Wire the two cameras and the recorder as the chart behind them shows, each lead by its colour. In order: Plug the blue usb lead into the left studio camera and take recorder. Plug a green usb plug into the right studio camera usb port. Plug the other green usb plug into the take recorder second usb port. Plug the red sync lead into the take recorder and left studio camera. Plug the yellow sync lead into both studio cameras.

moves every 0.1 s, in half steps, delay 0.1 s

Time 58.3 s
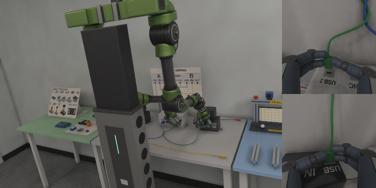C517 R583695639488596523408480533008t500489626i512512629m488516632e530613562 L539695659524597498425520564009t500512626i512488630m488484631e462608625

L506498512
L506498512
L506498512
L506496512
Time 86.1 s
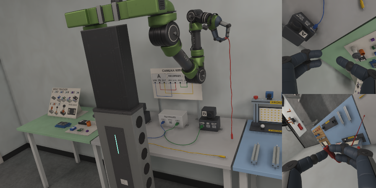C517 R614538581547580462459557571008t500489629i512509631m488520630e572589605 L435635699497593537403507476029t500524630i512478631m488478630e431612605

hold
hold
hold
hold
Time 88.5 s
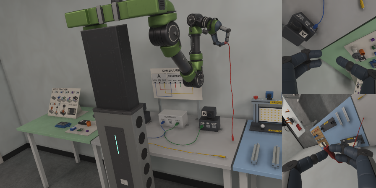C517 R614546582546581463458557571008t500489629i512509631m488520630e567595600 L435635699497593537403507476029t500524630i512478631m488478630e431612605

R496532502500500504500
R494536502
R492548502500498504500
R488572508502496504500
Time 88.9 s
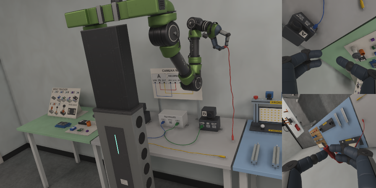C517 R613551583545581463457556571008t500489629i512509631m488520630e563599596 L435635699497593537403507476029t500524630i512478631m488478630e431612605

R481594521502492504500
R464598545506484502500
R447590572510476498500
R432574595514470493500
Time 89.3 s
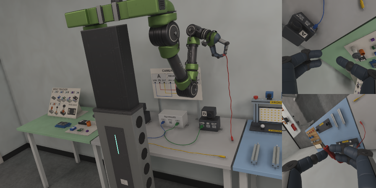C517 R610565587545583466452554569008t500489629i512509631m488520630e550606587 L435635699497593537403507476029t500524630i512478631m488478630e431612605

R424562607516468491500
R418556609520466491500
R416558607524464493500
R414562601528464497500
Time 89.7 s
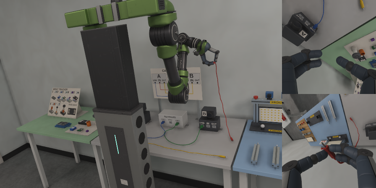C517 R599575604554582482443552564008t500489629i512509631m488520630e538610580 L435635699497593537403507476029t500524630i512478631m488478630e431612605

R412568593530466501500
R411572585534466505500
R411576579536466507500
R407580574538466511500
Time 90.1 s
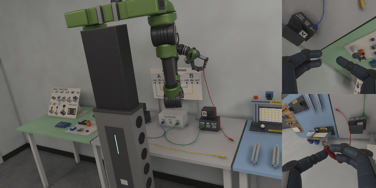C517 R586586620556583505432542560008t500489629i512509631m488520630e531612570 L435635699497593537403507476029t500524630i512478631m488478630e431612605

R405584568541468514500
R400584562543472518500
R398582556543476522500
R396576548541480528500
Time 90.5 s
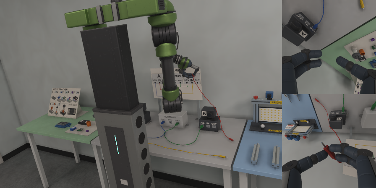C517 R571599631548582531421526555008t500489629i512509631m488520630e529613556 L435635699497593537403507476029t500524630i512478631m488478630e431612605

R396568542539484533500
R395562534537490537500
R397556528536494541500
R399556522534498543500
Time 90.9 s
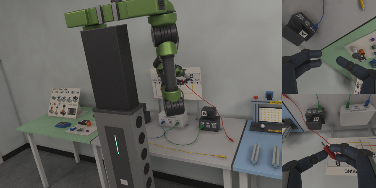C517 R555610639532580551414501551008t500489629i512509631m488520630e531612546 L435635699497593537403507476029t500524630i512478631m488478630e431612605

R399558520530504545500
R397564518526510545500
R397570520522514547500
R397576524518520545500
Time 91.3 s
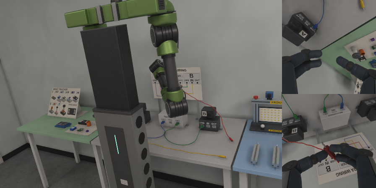C517 R538619643516576564418473551008t500489629i512509631m488520630e534611541 L435635699497593537403507476029t500524630i512478631m488478630e431612605

R401580530514524546500
R403584534508528544500
R409586537504532542500
R413586537499536538500
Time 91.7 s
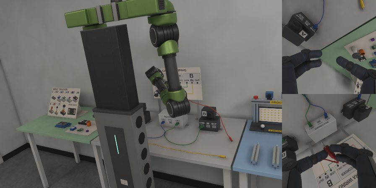C517 R523632648507573568434452558008t500489629i512509631m488520630e535612545 L435635699497593537403507476029t500524630i512478631m488478630e431612605

R419584535495538536500
R425580533493540534500
R431576531489540532500
R439572528487540529500
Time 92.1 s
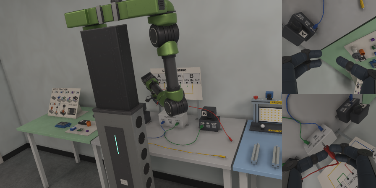C517 R510645654506575565458442570008t500489629i512509631m488520630e532613554 L435635699497593537403507476029t500524630i512478631m488478630e431612605

R445570526483542527500
R451566524481542525500
R455562522479542523500
R461560522479542523500
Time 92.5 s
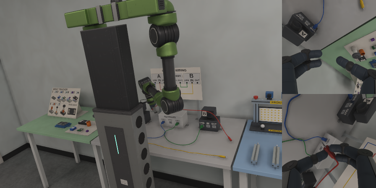C517 R502656658509582557484445582008t500489629i512509631m488520630e527613564 L435635699497593537403507476029t500524630i512478631m488478630e431612605

R465558519477542521500
R469558517477542521500
R471556517475542519500
R477554515475542519500
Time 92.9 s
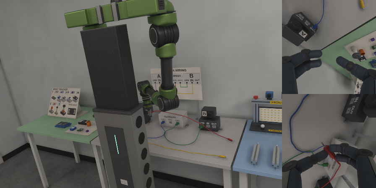C517 R497665661511588546506453588008t500489629i512509631m488520630e524612571 L435635699497593537403507476029t500524630i512478631m488478630e431612605

R481552515475542519500
R484552513475542517500
R488552510475542517500
R490554510473540517500
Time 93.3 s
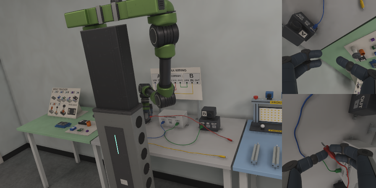C517 R493675664511595529533469589008t500489629i512509631m488520630e521610583 L435635699497593537403507476029t500524630i512478631m488478630e431612605

R490558510473540517500
R490560510475538515500
R490564510478534513500
R490562508482528511500
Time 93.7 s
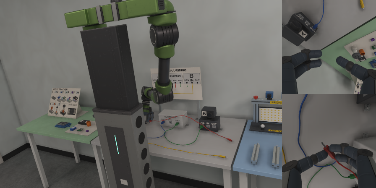C517 R491684666507599513554485583008t500489629i512509631m488520630e520606593 L435635699497593537403507476029t500524630i512478631m488478630e431612605

R490562506486522509500
R492560504490514506500
R492560504494508504500
R490558504498504502500
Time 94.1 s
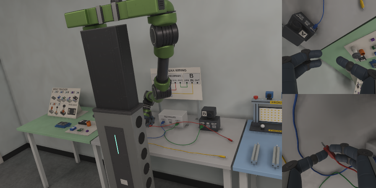C517 R490694667504600504564494577008t500489629i512509631m488520630e518602602 L435635699497593537403507476029t500524630i512478631m488478630e431612605

R490552502
R494536500
hold
R500506498
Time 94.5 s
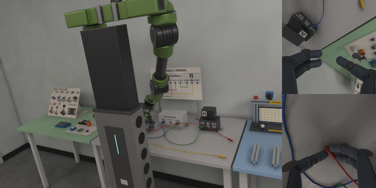C517 R488702667503600503565495576008t500489629i512509631m488520630e516598609 L435635699497593537403507476029t500524630i512478631m488478630e431612605

hold
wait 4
R502500498
R504500498
hold
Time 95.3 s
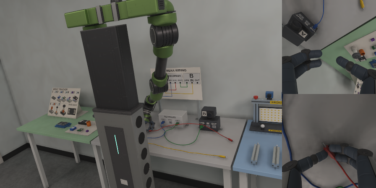C517 R488703667503600504565495576008t500489629i512509631m488520630e516598609 L435635699497593537403507476029t500524630i512478631m488478630e431612605

hold
hold
Rt500504498i500493496m500499500
Rt500501499i500497499
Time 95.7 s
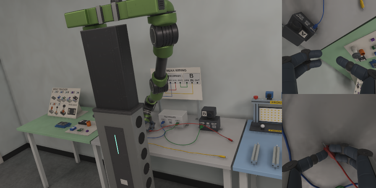C517 R489703668503600504565495576008t500489629i512509631m488520630e516598610 L435635699497593537403507476029t500524630i512478631m488478630e431612605

Rt500499500i500501500m500501500
Rt500498500i500502500m500503500
Rt500497500i500503499m500504500
Rt500496500i500504499m500505500
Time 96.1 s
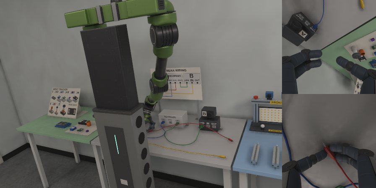C517 R489703668503600504565495576013t500487629i512511632m488522630e516598610 L435635699497593537403507476029t500524630i512478631m488478630e431612605

Rt500489500i500512499m500506500
Rt500491501i500510500m500503501
Ri500507500m500499501
Rm500496501
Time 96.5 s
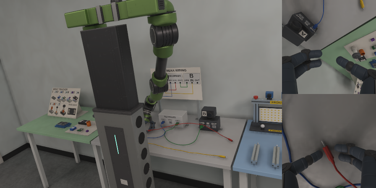C517 R489703668503600504565495576029t500478629i512521631m488526630e516598610 L435635699497593537403507476029t500524630i512478631m488478630e431612605

R500496496m500495500 L502498498
R500486496m500497500 L512500504504498500500
R500472496 L528502509508496498500
R502454498 L547506516514494495500
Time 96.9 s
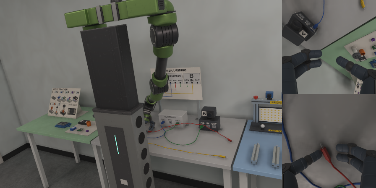C517 R488701667503600504565495576029t500477630i512522631m488522631e517599608 L436635700497592538403507475029t500524630i512478631m488478630e431612606

R506442496 L565512520518494493500
R525440477498502500500 L577518521520492489500
R548446456498506498500 L587526521519490485500
R575464433496508498500 L589534515517486481500
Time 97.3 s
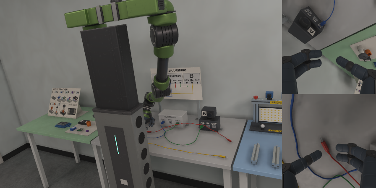C517 R491693665503600503565495576029t500476630i512522631m488522631e520604599 L447638704500588547405514472029t500524630i512478631m488478630e430612608

R595480416496510496500 L588540509513484479500
R609492408496510496500 L586546501509482476500
R614498406496512496500 L584552495505480474500
R619500407496512496500 L580556489503478474500
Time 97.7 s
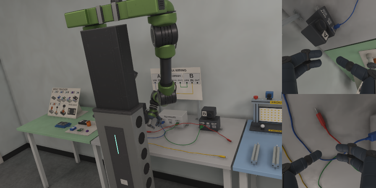C517 R507690652505600501569496572029t500476630i512522631m488522631e526610582 L461645705505585552410527465029t500524630i512478631m488478630e430613610

R621500411494512496500 L575558485499476474500
R623500417494512496500 L569556481497474476500
R627500423494512496500 L563556480495474478500
R631502431498514494500 L559554476493474478500
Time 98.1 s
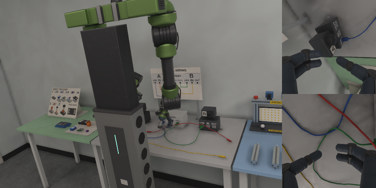C517 R526691639506600498574497567029t500476630i512522631m488522631e530612569 L472654703509584553420538453029t500524630i512478631m488478630e431613612

R634504439502514492500 L555554472491474480500
R638506447506514492500 L551552468489472482500
R638508449506514490500 L547552466487472484500
R640508449506514490500 L541554462485470487500
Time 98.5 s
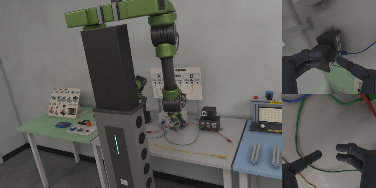C517 R547691630509600499579494561029t500476630i512522631m488522631e530613562 L481662698509586550432542440029t500524630i512478631m488478630e433613615

R638506449504514488500 L539554460484470489500
R638506447502512488500 L534554459482472491500
R638504443500510488500 L532554457482472493500
R638504441498510488500 L528556453480472495500
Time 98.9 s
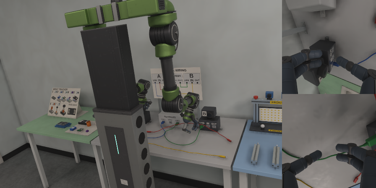C517 R569692622514599500582489556029t500476630i512522631m488522631e530613561 L486671692506590543445539426029t500524630i512478631m488478630e435613617

R636502439496510490500 L524556449480472499500
R636502439494508490500 L520556447478472501500
R636500439494508492500 L518556445478474503500
R638498439492508494500 L514558443476476505500
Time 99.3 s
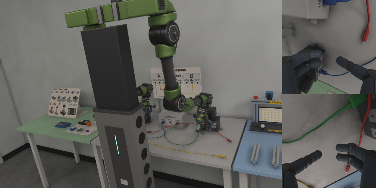C517 R590693612518598497584486552029t500476630i512522631m488522631e535613565 L490680684500594534457531415029t500524630i512478631m488478630e437613619

R638498439490510496500 L510556444476476509500
R636496441488512500500 L508552446476480511500
R630494443488512502500 L504546450478482511500
R612492450488510504500 L502538458482486509500
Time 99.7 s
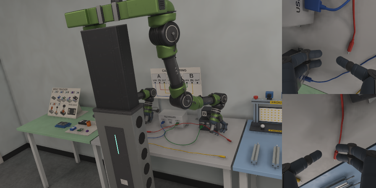C517 R611693603517598491587489548029t500476630i512522631m488522631e547610571 L491689676492597522466518408029t500524630i512478631m488478630e440613622

R586492459490508504500 L501528468486490507500
R555494472 L497516480
L496508488
R508496492498502500500 L496502494498498500500
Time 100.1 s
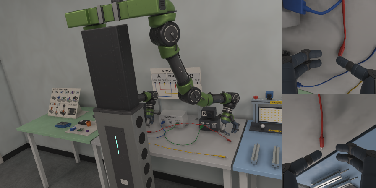C517 R621692597515598486589493545029t500476630i512522631m488522631e556608574 L491693672488598516470511405029t500524630i512478631m488478630e442612623

hold
R498498498
hold
R498502500t500498500i500502500m500502500 L500502498500502500500t500501500i500498500m500498500
R488512502498502502500 L500508492498508502500
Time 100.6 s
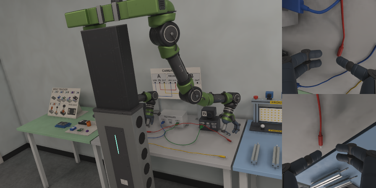C517 R622692597514598486589493544029t500476630i512522631m488522631e558607575 L491693671488598515471511405029t500524630i512478631m488478630e442612623

R476526503496502502500t500499500 L497518484496516504500i500499500m500499500
R468536505496504504500 L495526474494524506500t500501500
R468540505496504504500 L491534468492528508500
R476538505 L491534468492524508500
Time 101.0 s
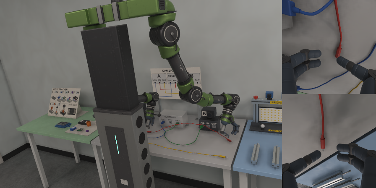C517 R619696597513598484590495543032t500475630i512524631m488524631e558607576 L491696669487598514462508408032t500525630i512476631m488476630e443612624

R484532503 L489534474492518508500
R492530500 L491532482
R494526498 L494532490
R496518498
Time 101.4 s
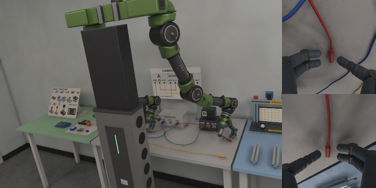C517 R617701598512598483591497542032t500475630i512524631m488524631e559606577 L490701665484598512454504411032t500525630i512476631m488476630e444612624

L498512498500502500500
hold
L498504500
hold
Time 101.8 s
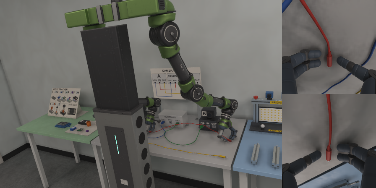C517 R617703598511598483591497542031t500476629i512524631m488524631e561606578 L489703664484598512453503412032t500525629i512476630m488476630e445612625

hold
Rt500504501i500495500m500495500 Lt500496501i500505500m500505500
hold
Rt500504500i500495500m500495500 Lm500505500
R500504500t500504500i500495500m500495500 Lt500496500i500505500m500505500
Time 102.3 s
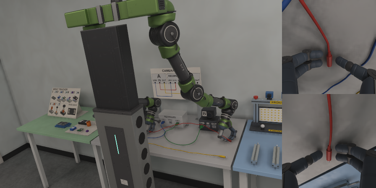C517 R616703598511598483591497542023t500479629i512520630m488520631e561606578 L489703664484598511452502412024t500521629i512481630m488481630e445612625

Rt500504501i500495501m500495500 Lt500496500m500505500
Rt500504501m500495500 Lt500496501i500504501m500505500
Rt500504501i500496501m500495500 Lt500496501i500504501m500505500
Rt500504501i500495501m500495500 Lt500496501i500504501m500505500
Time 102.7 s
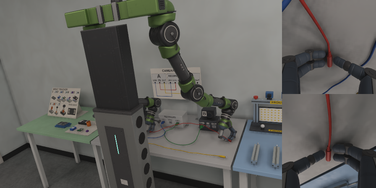C517 R617703598511598483591497542013t500484629i512515630m488514631e561606578 L489703665484598512452503412013t500516629i512485630m488486630e445612625

Rt500504501m500495500 Lt500496500i500504500m500505500
Rt500504501i500496501m500495500 Lt500496500i500504500m500505500
Rt500499500i500500501m500499499 Lt500501501i500504501m500502500
Rt500502498i500499499m500498498 Lt500499500i500501500m500501499
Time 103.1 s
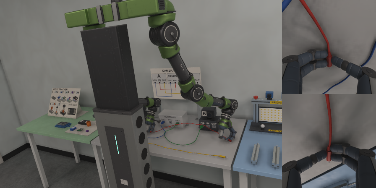C517 R617703598511598483591497542006t500487629i512511631m488510631e561606578 L489703665484598512453503412007t500513629i512489630m488490631e445612625

Rt500504497i500497498m500496497 Lt500496498i500502499m500503498
Rt500506497i500496498m500495497 Lt500494496i500503498m500504497
hold
Lt500494497i500504498m500505497
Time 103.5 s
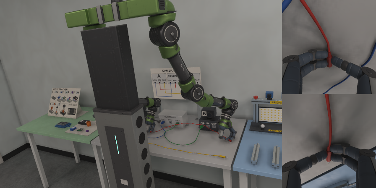C517 R617703598512598483591497542005t500488628i512511629m488510630e561606578 L489703665484598512453503412005t500512628i512490629m488490630e445612625

hold
hold
R498490498 L498492498
R496480496 L498482498
R494466488t500504498m500496498 L500472494502500496500t500496498i500503499m500504498
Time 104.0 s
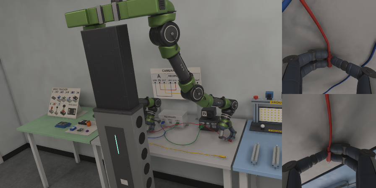C517 R617703598511598483591497542005t500488628i512511630m488510630e560606577 L489703665484598512453503412005t500512628i512489630m488490630e445612625

R487456474500498498500t500503499i500497499 L500464488506500492500t500497499
R485446465506494490500 L497452476511502486500
R482438461509486482500 L495442468515506481500i500503499
R475436469511472480500t500504498 L495436470517516479500
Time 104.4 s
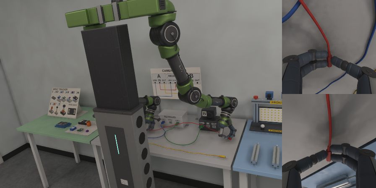C517 R616698595513598484590495543005t500488628i512511630m488510630e554608574 L490698663487598514452506412005t500512628i512489630m488490631e441613621

R465438479509462480500t500505497i500496498 L495438478517526481500
R456444490505454484500m500495497 L498442490515534483500
R450448496504450488500t500505497 L498448498516538487500
R444448498502448490500 L498452502516540489500
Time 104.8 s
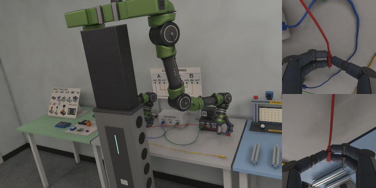C517 R611687592526596493578483560005t500489628i512511630m488510630e535613563 L490688660501597524443521421005t500512628i512489630m488490631e428613612

R438448498500448492500t500503499i500497499m500496498 L496454502516542491500
R430448501498448494500 L492454502514542493500
R424450503498448496500 L488456504514542497500
R420452511498446498500 L484458507512542500500
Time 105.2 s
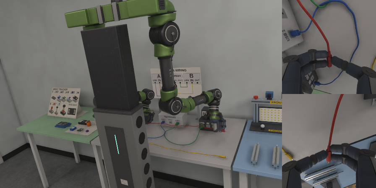C517 R603680592531595501561480577005t500488628i512511630m488510631e525613557 L490681660511595530429529435005t500512628i512489630m488490631e423612609

R417456517498446498500 L480460511512544504500
R415460527500446498500 L478462513510544506500
R411462537500448498500 L474464513510544510500
R410466549502448498500 L468466513508542512500
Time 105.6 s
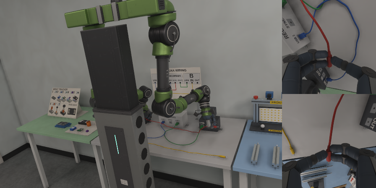C517 R588672595531595509532480593005t500488628i512511630m488510631e515611545 L487674662518593532415531458005t500512628i512489630m488490631e418611606

R406470562504448498500t500504498 L462468513509540514500
R405476572506446498500t500505498i500496498m500495498 L457470516507540518500
R403478578508446498500t500505497m500494497 L453470516505540520500
R403480582510448500500t500505497 L445470514503538524500
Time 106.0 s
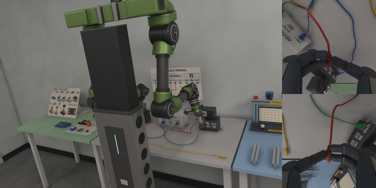C517 R574668606528594519505479598005t500489628i512511630m488510631e517609537 L481669665519593532406526479005t500512628i512489630m488490631e415610604

R401480584510448500500i500495497 L438470512501536526500
R399480584510448500500 L432470511497534526500
R397478582508446500500 L426472509493534528500
R395478580508446500500 L420474503489532530500t500496498i500504498
